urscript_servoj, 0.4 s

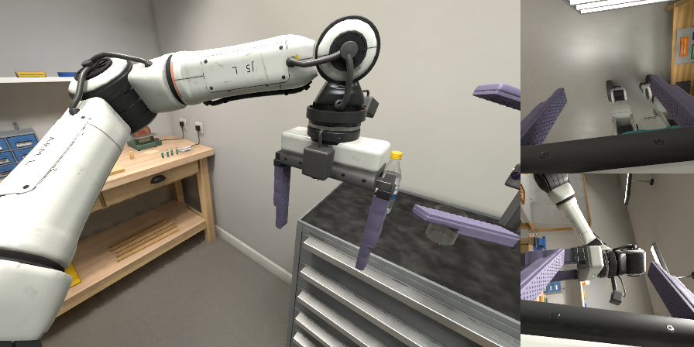R joints 81 15 -63 54 -6 91 -157, 448 34 471, -61 75 26, 27 -11 96, 128. L joints 125 39 -99 102 -60 98 -117, 409 163 316, 0 0 -100, 0 -100 0, 128. Torso joints 404. Base. Head 40 25. Camera 141 59 556, 69 58 -42, 64 -77 0
servoj([1.4073, 0.2665, -1.0929, 0.9409, -0.1131, 1.5962, -2.7404]) # right
rq_move(0) # right
servoj([2.1874, 0.6739, -1.7208, 1.7734, -1.0534, 1.7100, -2.0401]) # left
rq_move(0) # left
set_torso([0.404])
set_base([0.000, 0.000, 0.0000])
set_head([0.6966, 0.4373])

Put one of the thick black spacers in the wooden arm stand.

servoj([1.1298, 0.1532, -0.8647, 0.8833, 0.1900, 1.6006, -2.7659]) # right
servoj([2.1880, 0.6778, -1.7204, 1.7773, -1.0533, 1.7096, -2.0400]) # left
set_base([0.000, 0.000, -0.0002])
